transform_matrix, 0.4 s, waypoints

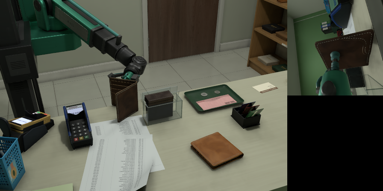R 222 -623 88, -60 -80 0, 0 0 -100, 0. Camera -2 -1644 696, 25 81 -53, 95 -31 -3
matrix: -0.802 -0.002 -0.597 0.222 0.597 0.000 -0.802 -0.623 0.001 -1.000 0.001 0.088; gripper: 0.000

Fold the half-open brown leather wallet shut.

matrix: -0.818 0.009 -0.575 0.221 0.575 0.056 -0.816 -0.630 0.025 -0.998 -0.051 0.092
